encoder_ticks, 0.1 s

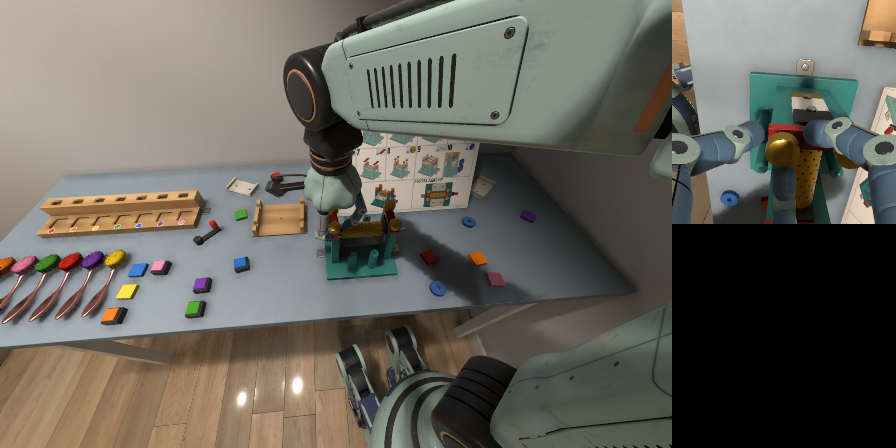R joints -20 -13 111 -5 71 62, 327 99 151, -1 -1 -100, 76 -65 0, 33, tips 0 -24 146, 22 12 147, -21 12 146. Torso joints 72. Base. Camera 77 185 507, 57 -20 -80, -34 -94 0
1818,1895,3314,1988,2854,2757,33,0,-24,146,22,12,147,-21,12,146,72,0,0,2048

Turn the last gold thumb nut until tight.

1821,1894,3314,1991,2853,2420,33,0,-25,146,22,12,146,-21,12,146,72,0,0,2048
